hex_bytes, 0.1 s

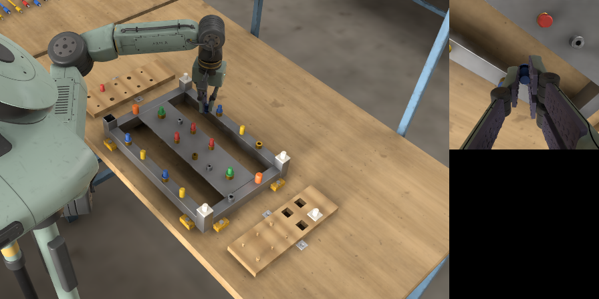R 16 1037 1137, -1 100 0, -97 -1 22, 9. Base. Camera 1146, 5 73 68, 100 -6 0

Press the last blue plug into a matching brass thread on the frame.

85F6E17EC800800800FF1800800800
